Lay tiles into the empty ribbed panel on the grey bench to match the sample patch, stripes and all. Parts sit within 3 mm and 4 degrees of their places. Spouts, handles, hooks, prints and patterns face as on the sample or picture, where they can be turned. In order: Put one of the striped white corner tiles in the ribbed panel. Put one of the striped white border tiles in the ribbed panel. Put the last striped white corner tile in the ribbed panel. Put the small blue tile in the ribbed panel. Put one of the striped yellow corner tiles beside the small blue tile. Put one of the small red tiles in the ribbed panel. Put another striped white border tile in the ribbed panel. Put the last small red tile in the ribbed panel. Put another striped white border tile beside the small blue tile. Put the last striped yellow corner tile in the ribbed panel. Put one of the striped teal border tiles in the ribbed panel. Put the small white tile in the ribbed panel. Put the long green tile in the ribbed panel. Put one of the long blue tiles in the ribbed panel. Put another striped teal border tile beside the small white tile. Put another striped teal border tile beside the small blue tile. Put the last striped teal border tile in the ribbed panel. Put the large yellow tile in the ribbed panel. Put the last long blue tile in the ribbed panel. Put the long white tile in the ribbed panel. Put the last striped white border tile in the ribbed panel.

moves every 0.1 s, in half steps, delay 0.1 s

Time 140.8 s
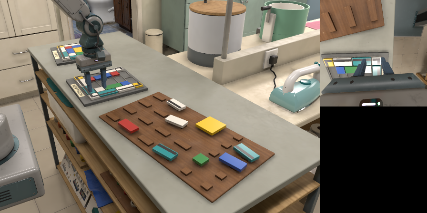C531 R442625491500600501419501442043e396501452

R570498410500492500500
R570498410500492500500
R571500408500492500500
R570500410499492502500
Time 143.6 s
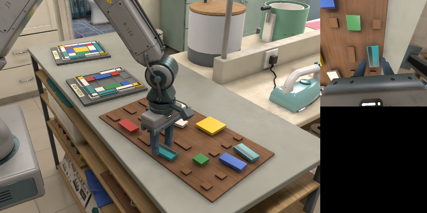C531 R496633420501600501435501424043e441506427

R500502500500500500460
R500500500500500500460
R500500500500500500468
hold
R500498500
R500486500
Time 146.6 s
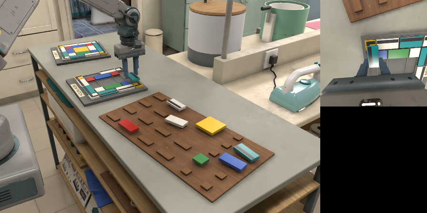C531 R464629533501600500415501447031e408531477

R496512515
R498506506
hold
hold
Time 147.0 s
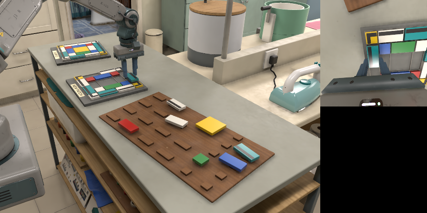C531 R463631536501600501415501448031e408533478

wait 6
R501504498
R501510498497500500500
R501512498
R500510500
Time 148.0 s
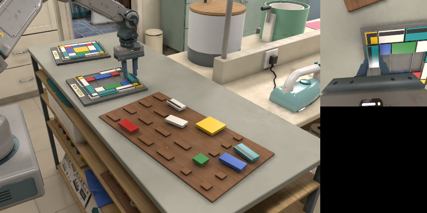C531 R463632536500600500415500448031e409534479

R500508500
R500506500
R500504500
hold
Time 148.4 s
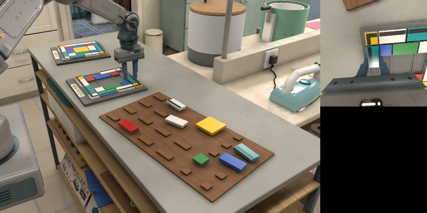C531 R463634536500600499415500448031e409535479

hold
R500500500500500500511
hold
hold
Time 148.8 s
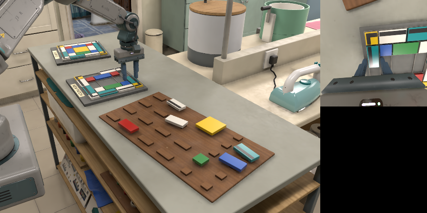C531 R463634536500600500415500448042e409535479

hold
R500498497
R501488498
R503476497
R513470484e495482491
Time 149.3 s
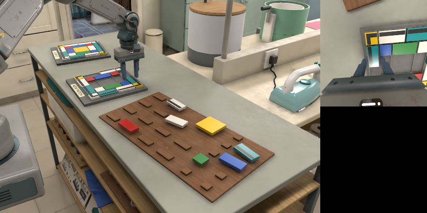C531 R463633536500600499415500448042e409535479

R523470468
R542476444500498500500
R560480425
R573486410
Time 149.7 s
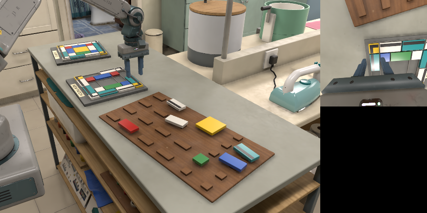C531 R472626525501600500415500447042e412528474

R576490402
R579494399
R580496397
R580496397
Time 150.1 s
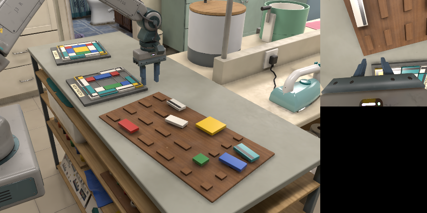C531 R487625506501600500415500447042e419523468

R580498397
R580500397500498500500
R579500399
R579500399
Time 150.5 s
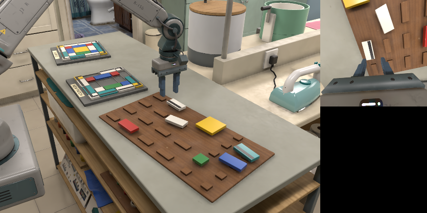C531 R506625480500600500416500446042e434521457

R580500397e553510463
R580500397501500498500e554514461
R579500399
R580502397
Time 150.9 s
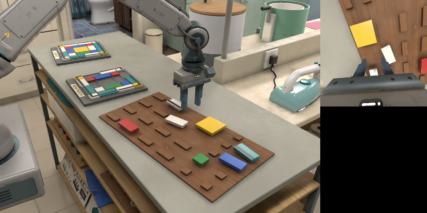C531 R523625458501600500416501446042e446524448

R581504399
R581506399500498500500
R577508401
R571510408
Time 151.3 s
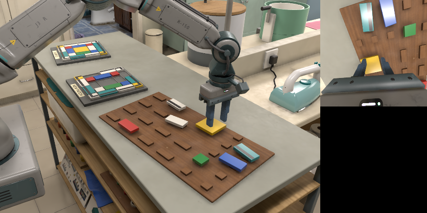C531 R541626436500600500416500446042e460531436

R560510422
R546508439
R534506458
R523504475
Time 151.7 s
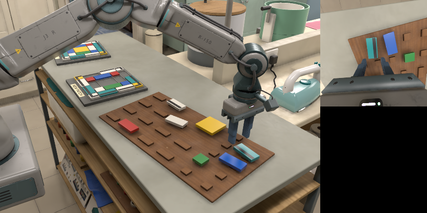C531 R551628423500600500416500446042e467538428

R511502486
hold
hold
hold
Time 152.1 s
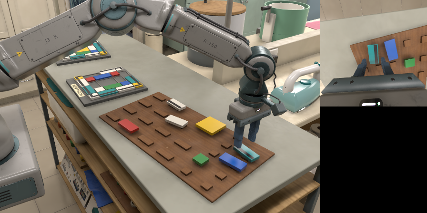C531 R553628420501600500416501446042e469540425

hold
hold
R500512500
R500522500
R498526499
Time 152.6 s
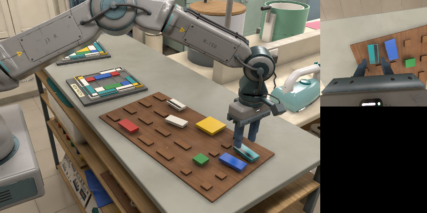C531 R553629420501600500416501446042e469541425

R498520499
R500514500
R502508501
hold
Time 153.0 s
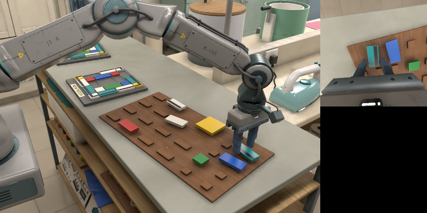C531 R553634420501600500416501446042e470543426

R498500499500500500460
R498500499499500502460
R500500500500500500490
R500500500500500500490
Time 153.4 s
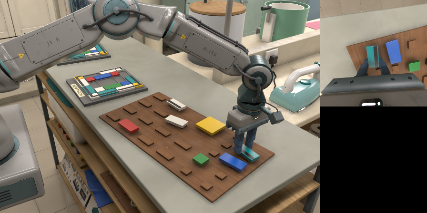C531 R553634420500600500416500446031e470543426

R500498500500500500490
R500486500
R497474503500498500500
R489468514500490500500
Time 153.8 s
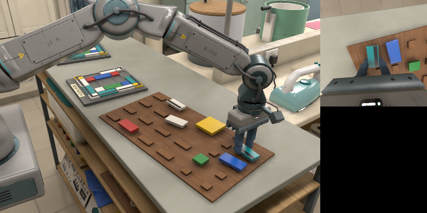C531 R553633420500600500416500446031e470543426

R478470531500478500500
R461476551500464500500
R448480568500452500500
R436486582500442500500
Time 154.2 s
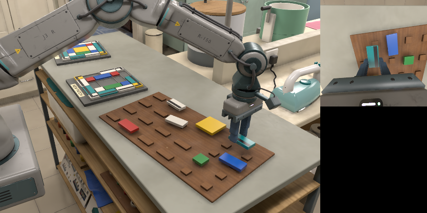C531 R548627426501600500426500433031e466536429

R430490590500436500500e449454541
R428494593500434500500
R428496593500434500500
R429498592500434500500
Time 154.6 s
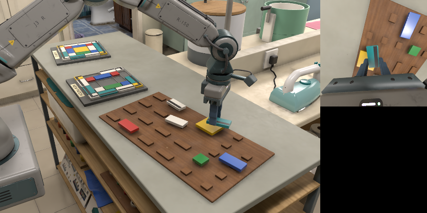C531 R533625446501600500464500407031e455525437

R429498592500434500500
R428498593500434500500
R429498592500436500500
R429498592500436500500
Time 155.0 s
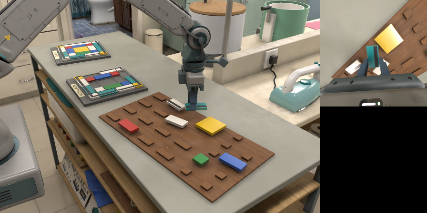C531 R516624468501600500520500402031e444518443

R429500592500434500500
R430500593500434500500
R429500592500434500500
R429500592500434500500
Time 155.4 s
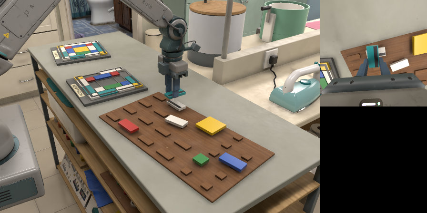C531 R501624489501600500564499423031e438517449

R429498594500434500500
R430500593502434501500
R429500592502436501500
R429500592500436500500
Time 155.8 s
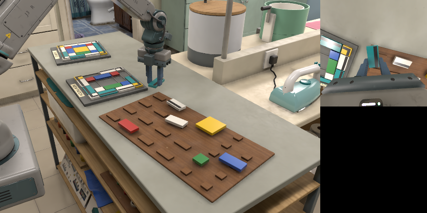C531 R485624509500600501593500464031e434519455

R428504593500434500500
R428508593500434500500e478532544
R430510590500436500500
R438512581500442500500
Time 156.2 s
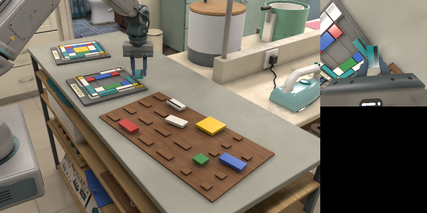C531 R472625527500600500600500507031e431524461

R446514570500450500500
R459516554500460500500
R470516540503472500500
R481514523502484501500
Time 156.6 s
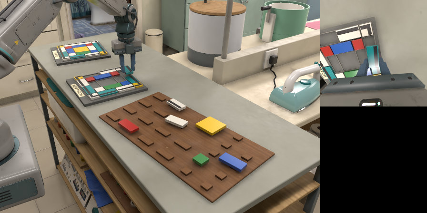C531 R459629544500600500589500546031e427534471

R490510512500490500500
R496508505
R499502502
hold
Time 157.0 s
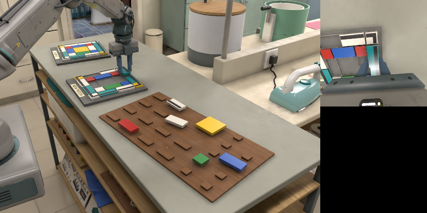C531 R457631546500600500586500552031e427535472

hold
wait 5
R501504498
R501510498
R501512498
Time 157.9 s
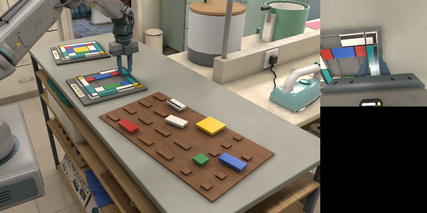C531 R457631546500600500586500552031e427536472

R501512498
R500510500
R500508500
hold
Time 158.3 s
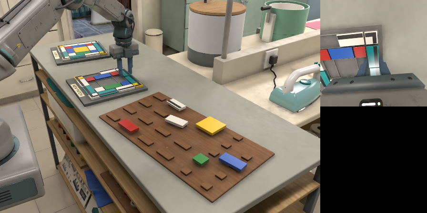C531 R457634546500600500586500552031e428537472

hold
hold
R500500500500500500512
hold
hold
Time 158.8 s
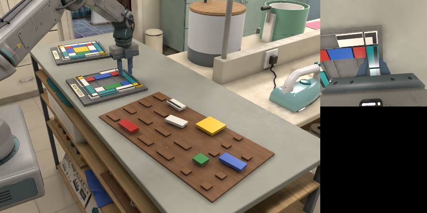C531 R457634546500600500586500552043e428537473

hold
R500494500
R500482500
R506470492500500500536
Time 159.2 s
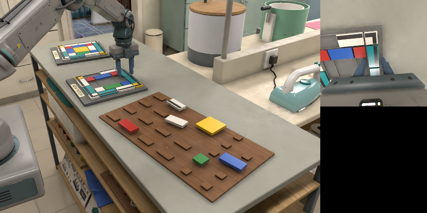C531 R457633546500600500586500552043e427536472

R518468478500498500500
R534472458
R547478438499496502500
R561482424499496502500
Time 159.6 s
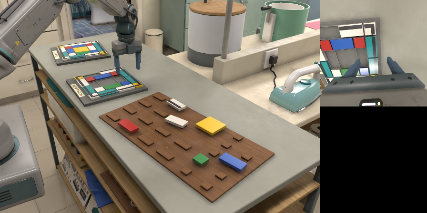C531 R464627538500600500585500553079e431529466

R572486414500494500500
R574490408500494500500
R575494406500494500500
R575498406
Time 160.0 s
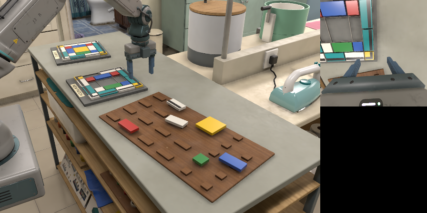C531 R477625521500600500583500556079e436524457

R577498408500496500500
R577500408498494499500
R577500408498494499500
R575500406500494500500
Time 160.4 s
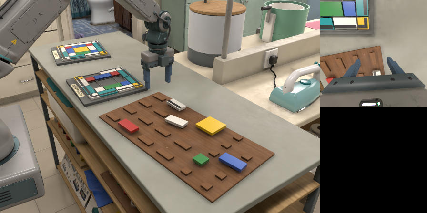C531 R496625498501600500580500560079e446519442

R575500406500494500500
R575500406500494500500
R577502408500496500500e531506458
R577506408500496500500
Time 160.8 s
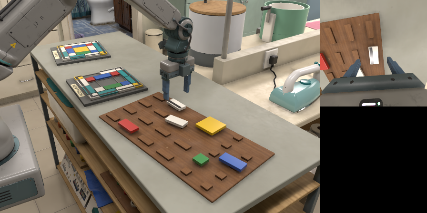C531 R511625480500600500578500563079e452519434

R577506408500494500500
R571508411498494499500
R563510422498496499500
R550508438
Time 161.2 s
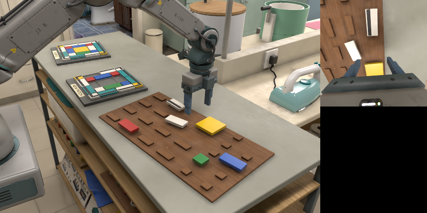C531 R528626458500600499575500566079e461524422

R538506453500498500500
R527504470
R515502484500498500500
R506500492
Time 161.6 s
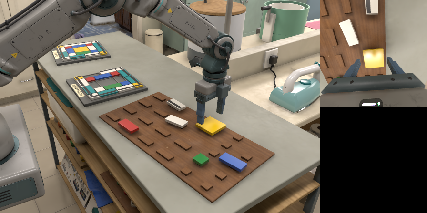C531 R534628451500600499574500567079e464527418

hold
R501500498
hold
R500500500
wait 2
R500512500
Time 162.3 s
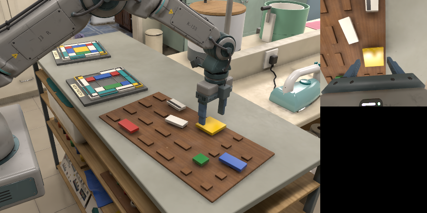C531 R534627450500600499574500567079e464527418

R500524500
R500528500
R500524500
R498516499
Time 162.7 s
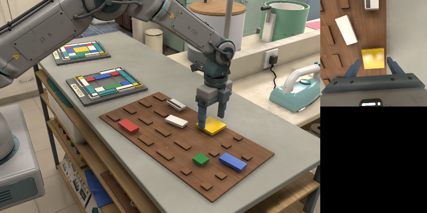C531 R534632450500600499574500567079e466530418

R500508500
hold
R500500500501500498460
R498500499501500498460
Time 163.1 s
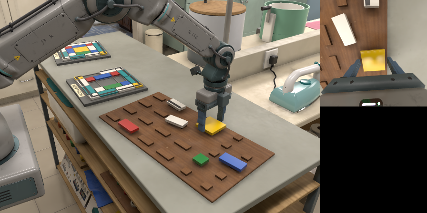C531 R534634450500600499574500567079e466530419

R500500500500500500460
R500500500500500500490
R500498500500500500490
R500486500500500500490
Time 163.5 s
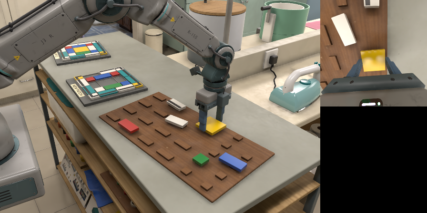C531 R534634450501600500574500567068e466530418

R499474502
R486468512500502500500
R470470525
R451474542500502500500
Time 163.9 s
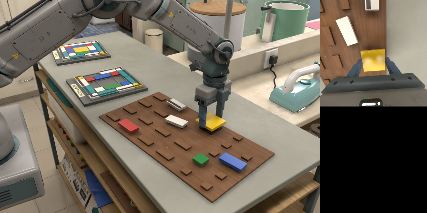C531 R533630451501600500574500567068e464527418

R432480556500504500500
R418486567500506500500
R411490575
R407492577499504502500
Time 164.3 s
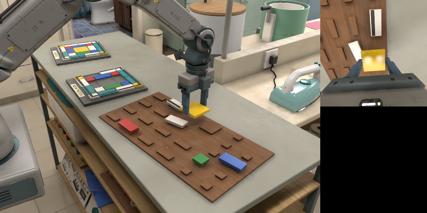C531 R517625465501600500577499564068e454517426

R407494577499506502500
R407498577502506501500
R409500575502506501500
R409500575500506500500
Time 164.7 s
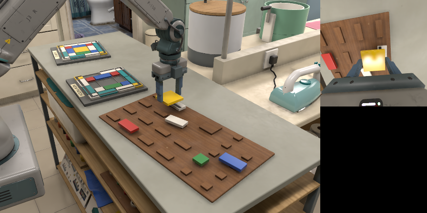C531 R500624480501600500579500562068e447513432

R409498575500504500500
R407498577500504500500
R410498577500506500500
R409502575500506500500
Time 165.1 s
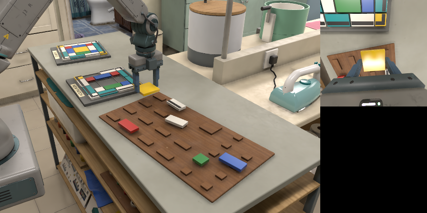C531 R477624499501600500582499558068e435511444

R409504575502504501500e454504548
R407506577502504501500e454508551
R410508577500506500500e458514549
R419512569
